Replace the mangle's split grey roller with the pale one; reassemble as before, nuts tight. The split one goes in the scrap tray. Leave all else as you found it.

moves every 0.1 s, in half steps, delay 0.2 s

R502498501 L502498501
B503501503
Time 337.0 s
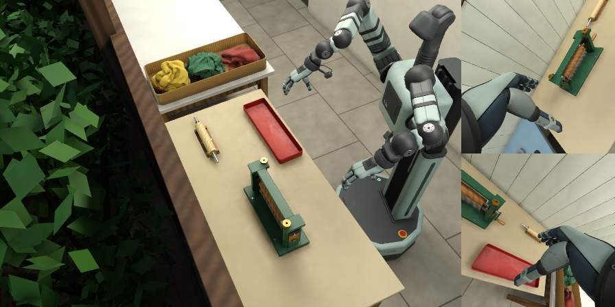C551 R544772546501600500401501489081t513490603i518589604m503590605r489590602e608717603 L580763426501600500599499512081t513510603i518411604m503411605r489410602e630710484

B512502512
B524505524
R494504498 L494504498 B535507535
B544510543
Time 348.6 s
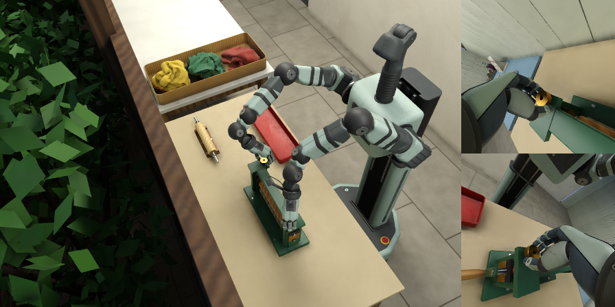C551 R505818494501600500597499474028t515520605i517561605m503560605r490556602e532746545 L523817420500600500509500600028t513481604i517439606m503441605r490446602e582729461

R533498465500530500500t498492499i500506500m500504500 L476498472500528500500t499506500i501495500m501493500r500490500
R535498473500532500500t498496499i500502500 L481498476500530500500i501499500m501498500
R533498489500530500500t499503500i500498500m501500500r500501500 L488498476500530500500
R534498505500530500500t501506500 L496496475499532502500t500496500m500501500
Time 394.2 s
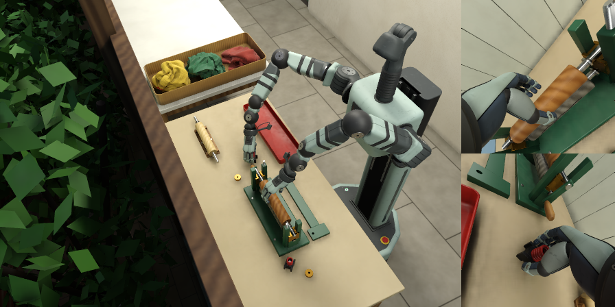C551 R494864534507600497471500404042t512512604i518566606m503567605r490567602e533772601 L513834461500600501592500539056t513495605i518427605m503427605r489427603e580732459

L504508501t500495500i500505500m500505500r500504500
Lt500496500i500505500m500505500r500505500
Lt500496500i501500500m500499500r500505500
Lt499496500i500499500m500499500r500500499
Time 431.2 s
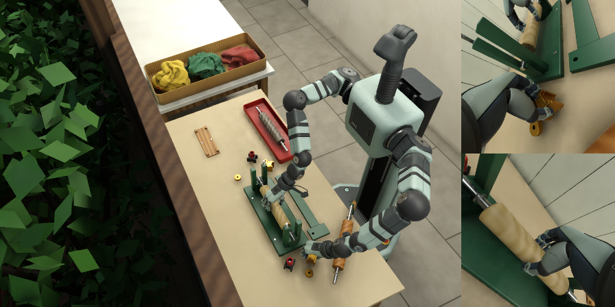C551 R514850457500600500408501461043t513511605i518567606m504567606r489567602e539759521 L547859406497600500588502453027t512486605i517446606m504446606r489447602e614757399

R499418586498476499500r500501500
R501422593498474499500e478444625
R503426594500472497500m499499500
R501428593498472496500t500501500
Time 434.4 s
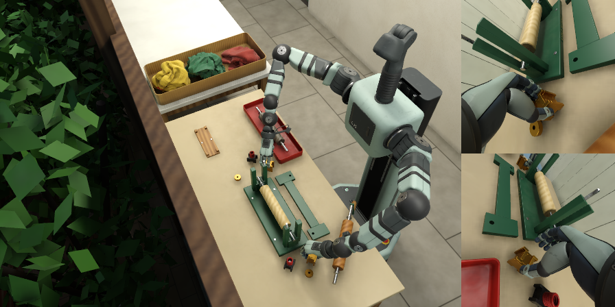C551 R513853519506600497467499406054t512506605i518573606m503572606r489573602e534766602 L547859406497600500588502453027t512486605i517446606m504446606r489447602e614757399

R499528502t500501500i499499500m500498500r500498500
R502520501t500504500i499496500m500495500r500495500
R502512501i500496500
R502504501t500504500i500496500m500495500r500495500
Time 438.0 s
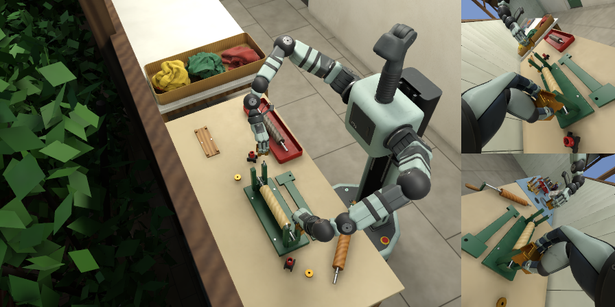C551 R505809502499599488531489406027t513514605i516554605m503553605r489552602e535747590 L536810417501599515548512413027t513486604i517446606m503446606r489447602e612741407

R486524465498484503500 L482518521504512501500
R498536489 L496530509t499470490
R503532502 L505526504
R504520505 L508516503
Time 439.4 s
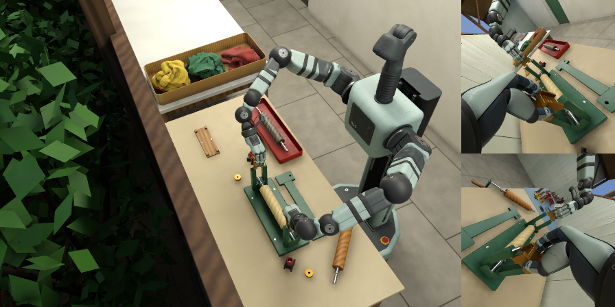C551 R501815492499599485545487412027t512514605i516554605m503553605r489552602e529749575 L530814422504598518537515408027t512486604i517446606m503446606r489447602e602747408

R505504504500500503500 L505502504
R506504502 L505502504
R506504499 L501502506
R505500496 L498500509499500502500
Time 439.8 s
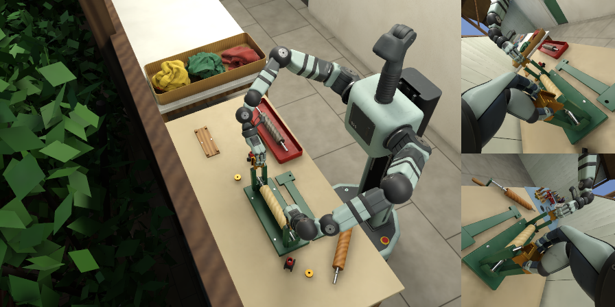C551 R501816492498599485546488412027t512514605i516554605m503553605r489552602e529749575 L530815422502598517535516408027t512486604i517446606m503446606r489447602e602747408

R510500497506500502500t498531491r501496499e497504488 L495500506494500501500
R511500498513502502500e498496479 L495498504488500499500
R507500498517500497500e498490459 L500500507482500504500
R498500496519500491500 L507502510478500509500
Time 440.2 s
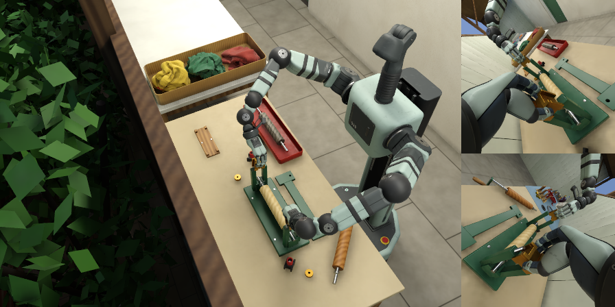C551 R502817491497599488545491411027t512514605i516553605m503553605r489553602e529750575 L529816423502599515535513407027t512486604i517446606m503446606r489447602e601747409

R495502496517500487500 L511502508482500514500
R495502496511500488500 L511500505488500513500
R498498499506500492500 L509498504
R502496501
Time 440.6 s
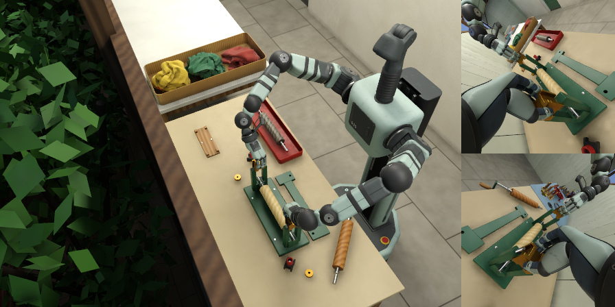C551 R502818491502600499545498411027t511514605i516553605m503553605r490553603e529748566 L530817423497600503534504406027t512486604i517446606m503446606r489447602e601740413

hold
hold
hold
R503516502 L503516502e492518491
R503536502500502503500 L503538502
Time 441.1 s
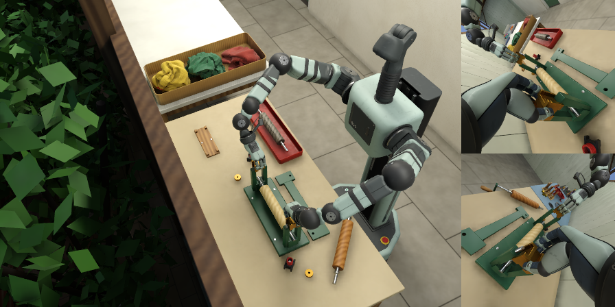C551 R501818490506600502545499411027t511514605i516553605m503553605r490553603e528749564 L530817424494600501534503406027t512486604i517446606m503446606r489447602e602738414

R503552502 L503554502
R502556504499502502500t501531491i501485495r500495498 L503558502499502502500
R502558504 L503560502
R502556504499502502500 L503556502
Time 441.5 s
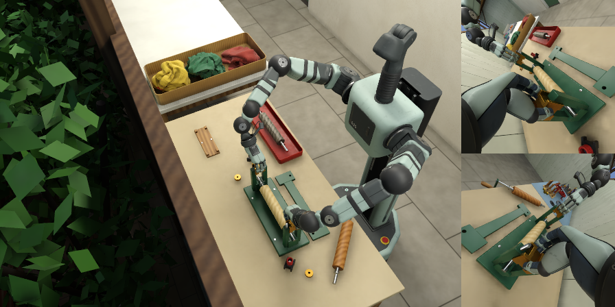C551 R501825490505600502544500410027t511513605i516553605m503553605r490553603e527751563 L530824424494600501534503406027t512486604i517446606m503446606r489447602e601742412

R503550502499502502500 L503550502
R503542502499502502500 L503542502
R502528504 L503528502
R502516504 L503516502t501470491i501514495
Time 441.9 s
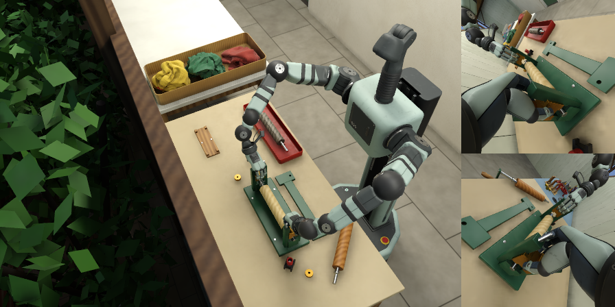C551 R501836490505600501543499410027t511514605i518553605m503553606r489553602e525758563 L530835424493600501534503406027t512486604i517446606m503446606r489447602e597748411

R503506502 L503506502
hold
R503496502499500502500
hold
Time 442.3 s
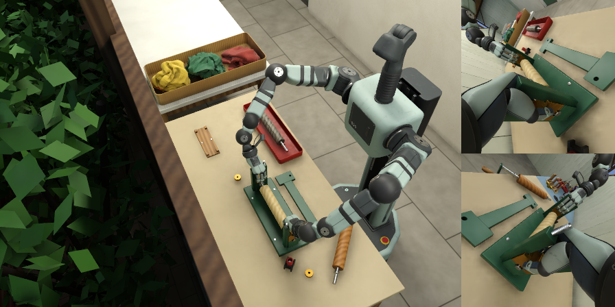C551 R501842491504600501543499410027t511514605i518553605m503553606r489553602e524761562 L530842424493600501533503406027t512486604i518446606m503446606r489447602e595751411

hold
Rt501524494i500489496m501491496r500496499 L503498502t501476494i499510497m500508497r501504499
Rt500508499i500496499m500497499r500499500 Lt500492499i500503499m500503499r500501500
Rt500499500i500501500m500501500r500501500 L503496502t500501500i500499500m500499500r500499500
R503494502 L503494502
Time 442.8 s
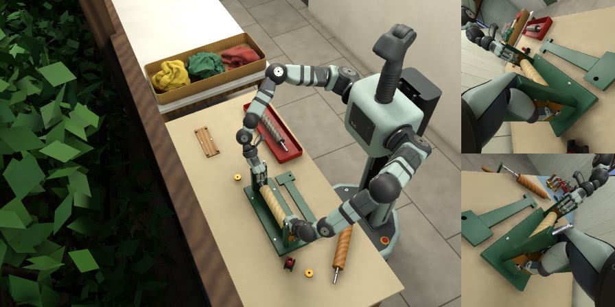C551 R501842491504600501543499409027t512513605i518553605m503553606r489553603e524760563 L530842424493600501534503406027t512486604i519446606m503446606r489447602e595751411

R502492504i500501500m500501500r500501500 Li500499500m500499500r500499500
R503490502t499500500r500501500 L502492501t500500499m500499500r500499500
R502472501t500498500i500502500m500502500r500503500 L502480501t500502500i500497500m500497500r500497500
R502448501t500496499i500508499m500508499r500508499 L502464501t500504499i500493499m500492499r500492500
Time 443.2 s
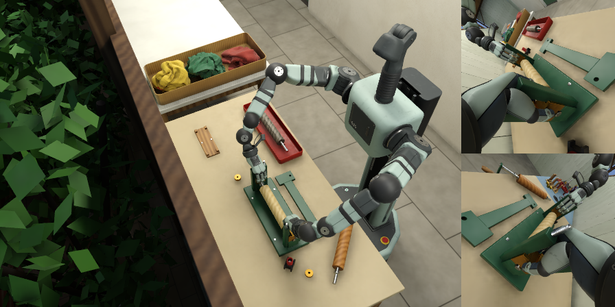C551 R501842491504600500543499410031t512511605i518555606m503555606r489554603e524760563 L530841424493600501534503406031t512489604i519445606m503445606r489445603e595751411

R503420502t501495499i500511499m500512499r500512499 L503446502t500505500i499489499m500489499r500488499
R504402508500502500500t501497500i500510500m500511500r500511500e515458513 L509432502500498500500t500506500i499488499m500488499r500487499
R500400527500512500500t501500500e517458535 L530422500500488500500t500507501i499488500m500489500r501488500
R496412549501522498500t501502500m501502500e520464554 L556422501500476497500t500504500
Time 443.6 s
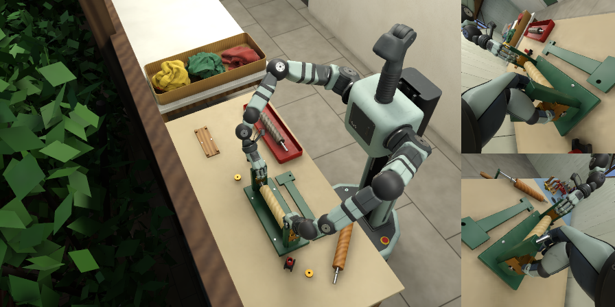C551 R501832491504600500543499410041t512508604i518562605m503562605r489562602e526754564 L530835424493600501534503406041t512492604i519438605m503438605r489438603e597747412

R492444571501530498500t500503500 L580440502501466496500t501501500
R488478583500534497500 L594466504502462497500t501498500i500499500
R487522585500536497500 L593508501502460497500e591478485
R487558575500534497500t500501500 L586542501502462497500t500498500e570500479
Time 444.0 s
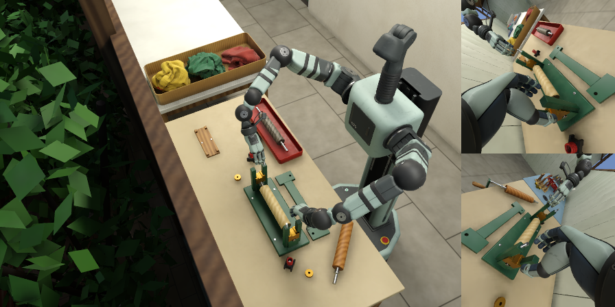C551 R500814499504600500530499405047t513509604i518568606m503568605r489568603e531747576 L540820424494600500547503412058t512497604i518426605m503427605r490426603e612734412

R487578568501534498500 L580566499501462496500e552514476
R487582565501534498500 L576572498501462496500
R491580566501534498500 L577574500502462497500
R494576562501532498500 L576570501502462497500
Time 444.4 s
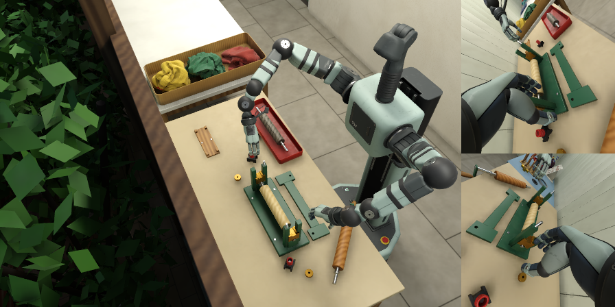C551 R498821514506600499508498400045t512510604i518568606m504568605r489568603e533752592 L557825424496600500567503426056t513495604i518426605m503427605r490426603e628732408

R493570557500530500500 L570566502501464496500
R493560550498526499500 L562558501500470497500
R495550541498520499500 L550548500501476498500
R496538532500516500500 L540538500501480498500
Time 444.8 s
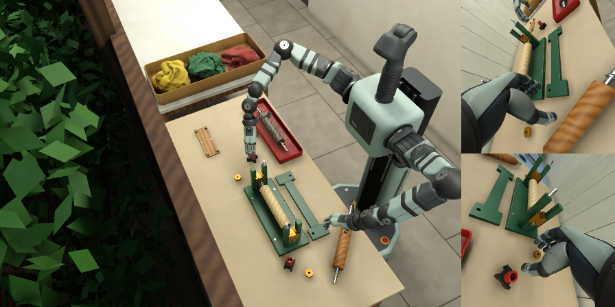C551 R495840528507600498481499402045t512510604i518568606m504568605r489568603e535761602 L574842424499600501587501450056t513495604i518426605m503427605r490426603e637738403

R497526520500510500500 L527526500500486497500
R499516514500506500500 L517516500500492500500
L510506500500496500500
R502500501500502500500
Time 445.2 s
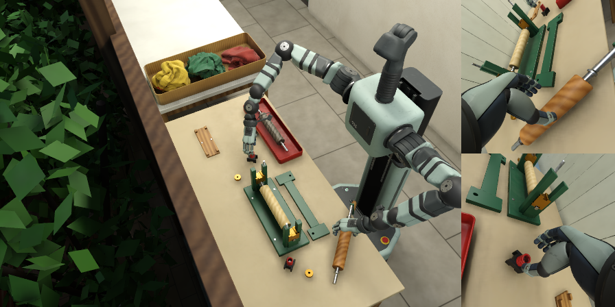C551 R494849535507600497469499405045t512510604i518568606m504568605r489568603e537765606 L582850424500600501593500464056t513495604i518426605m503427605r490426603e641744400

hold
L502498501
R502500501
hold
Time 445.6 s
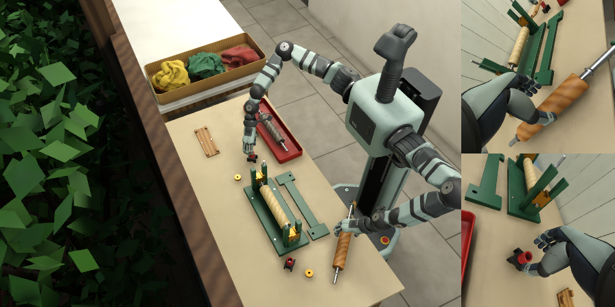C551 R494849536507600496468499405045t512510604i518568606m504568605r489568603e537766606 L583851424500600501594500465056t513495604i518426605m503427605r490426603e642745399

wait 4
R501496498
hold
hold
hold
L499520494500502503500
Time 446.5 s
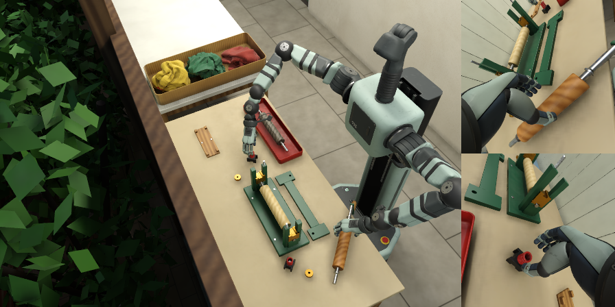C551 R494849536507600496468499405045t512510604i518568606m504568605r489568603e537766606 L583851424500600501594500465056t513495604i518426605m503427605r490426603e642745399

L497542490499506504500
L500552493
L502548497t500497500i500502500m500502500r500501500e504558481
L503536500t500494500i500505500m500505500r500504500e508544486
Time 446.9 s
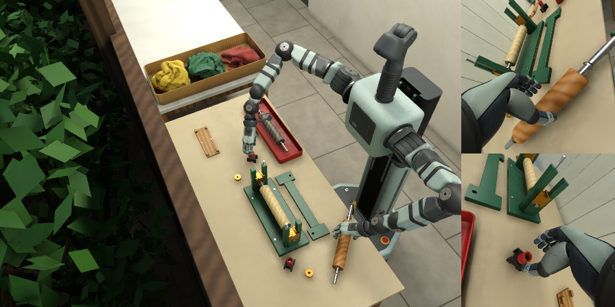C551 R494849536507600496468499405045t512510604i518568606m504568605r489568603e537766606 L582857423499600501593502463056t513495604i518426605m503427605r490426603e641749397

L503522500e504526491
L502508501t500495500i500505500m500505500r500504500e498512496
Lt500495500i500505500m500501500r500505500e498504499
Li500505500
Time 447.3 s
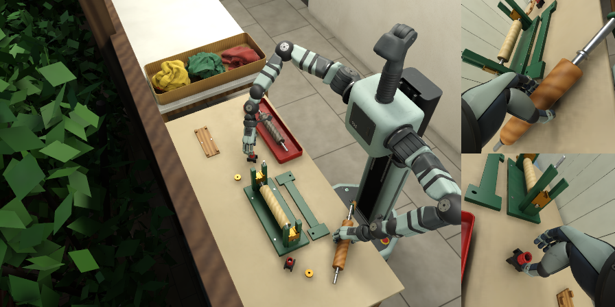C551 R494849535507600496468499405045t512510604i518568606m504568605r489568603e537766606 L583864423499600501593502463047t513490604i518430605m503431605r490430603e642758394

Lt500496500i500499500m500499500r500505500
Lt500496500r500500499
Lt500494499i500505499m500503499r500501499
Lt501482496i499513498m501507498r500503499
Lt502471491i499520496m501510498r500505500
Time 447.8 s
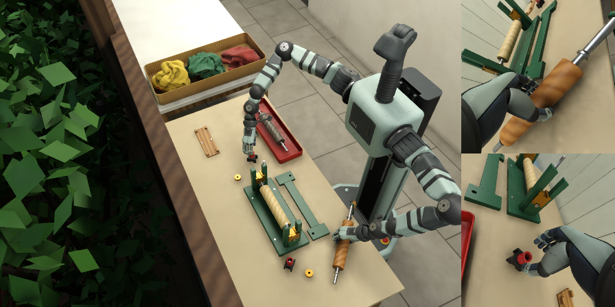C551 R494849536507600496468499405045t512510604i518568606m504568605r489568603e537766606 L582864423499600501593502463042t513486604i518431605m503431605r490433603e642759394

Lt503469489i499520496m500510498r500505500
Lt503468489i500521496m500511498r500505499
L502496501r500506499
L502482501
L502462501
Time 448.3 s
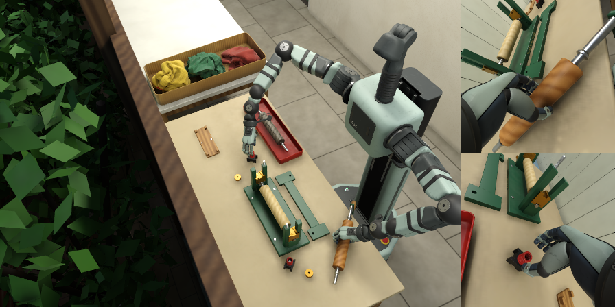C551 R494849536507600496468499405045t512510604i518568606m504568605r489568603e537766606 L583864423499600501593502463037t513483604i518434605m503433605r490433602e642759394

L500436503500500503500
L498412506500498503500e490412537
L485402517499492502500e460392555
L468400534500486500500e444392566
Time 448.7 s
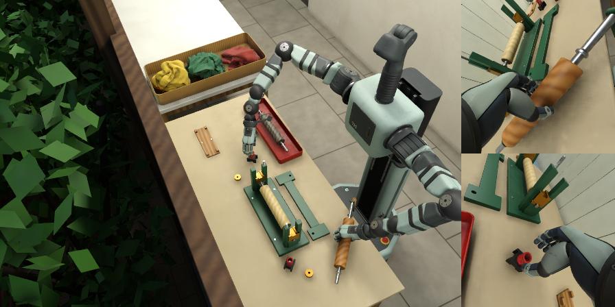C551 R494849535507600497468499405045t512510604i518568606m504568605r489568603e537766606 L583858423498600501593502463037t514484604i518434605m503434605r489434602e643752396

L447418553501478498500e437418563
L431434566500470500500
L423444570500466500500
L421448574500466500500e389434614
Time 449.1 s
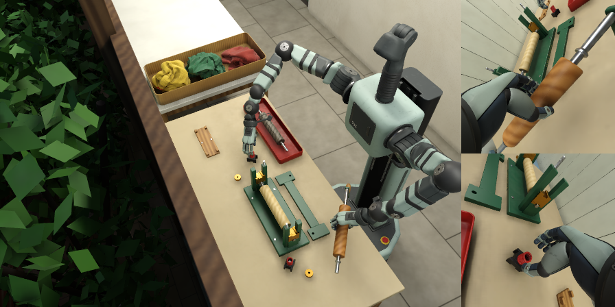C551 R494849535507600497468499405045t512510604i518568606m504568605r489568603e537766606 L576839429498600501596502472037t514484604i518435605m503434605r489434602e634731408

L423450575500466500500e397438640
L425450579500466500500t501467488m500509498
L424446573502466501500
L424448573502464501500
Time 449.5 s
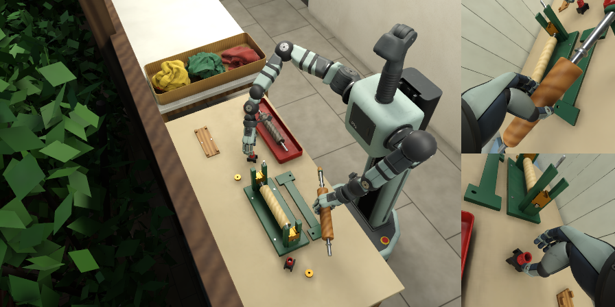C551 R494849535507600497468499405045t512510604i518568606m504568605r489568603e537766606 L560830443500600500600500496037t514484605i518434605m503434605r489434602e613718429

L423450570500464500500e479490626
L421450566499466502500e480504575
L415450554500468503500e472514524
L412454539502472501500e460524498
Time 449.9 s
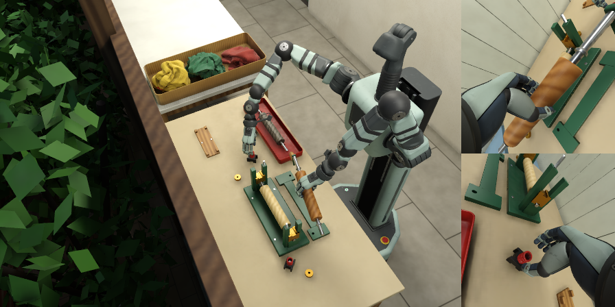C551 R494849536507600496468499405045t512510604i518568606m504568605r489568603e537766606 L544820458500600499598500520037t514484604i518434605m503434605r489434602e605712461

L416468510500482500500e455530490
L422480485e457530488
L440492473e463526490
L453496476e469524492
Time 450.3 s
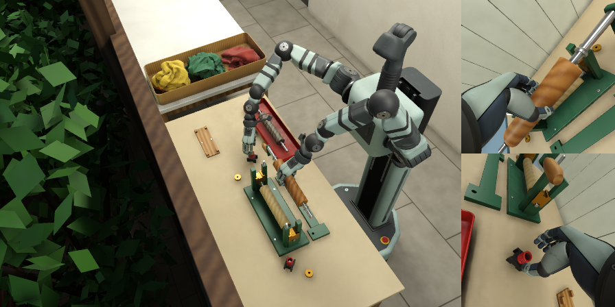C551 R494850536507600496468499405045t512510604i518568606m504568605r489568603e537766606 L525812467500600500592500539037t514484604i518434605m503434605r489434602e598715463

L469498485e475520497
L482496491
L494494495
hold
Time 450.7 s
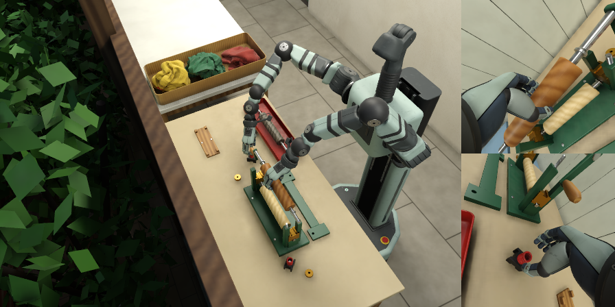C551 R494850536507600496468499405045t512510604i518568606m504568605r489568603e537766606 L514812462500600499592500539037t514484604i518434605m503434605r489434602e592720461

hold
hold
hold
hold
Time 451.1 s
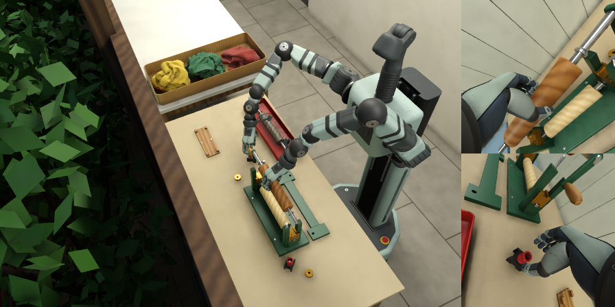C551 R494849536507600496468499405045t512510604i518568606m504568605r489568603e537766606 L513812462500600499592501539037t514484604i518434605m503434605r489434602e591721461

L504494498t500467488r501505500
hold
hold
hold
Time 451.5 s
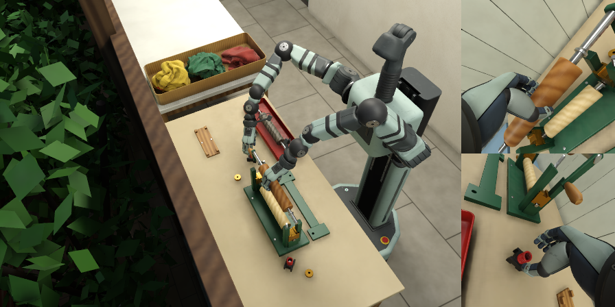C551 R494849536507600496468499405045t512510604i518568606m504568605r489568603e537766606 L513812461500600499592501539037t513484604i518434605m503434605r490434602e591720461

L504516498495502496500
L503542500489504495500
L503566500491504496500
L501570498
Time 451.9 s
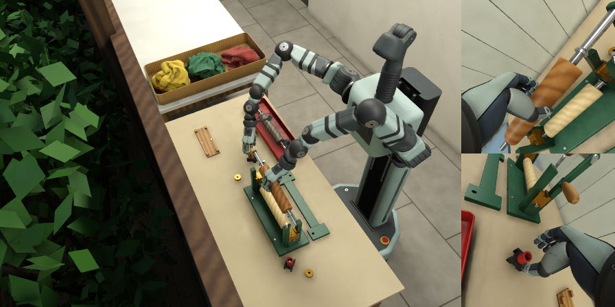C551 R494849536507600496468499405045t512510604i518568606m504568605r489568603e537766606 L513815461501600497593500538037t512484604i518434605m503434605r490434603e590721461

L504564498498500499500e460544490
L506552499e464542481
L504532501
L503516500
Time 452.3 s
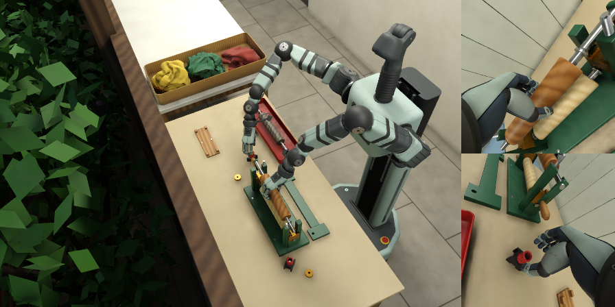C551 R494850536507600496468499405045t512510604i518568606m504568605r489568603e537766606 L512830461503600494593500537037t512484604i518434605m503434605r490434603e582729463

L503504500
hold
hold
hold
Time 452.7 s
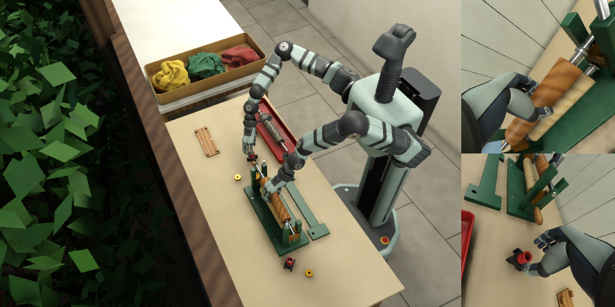C551 R494849536507600496468499405045t512510604i518568606m504568605r489568603e537766606 L513834461503600494593500537037t512484604i518434605m503434605r490434603e579733461

hold
L502498501497498500500
L499502504496494499500e486518505
L501510506496496499500
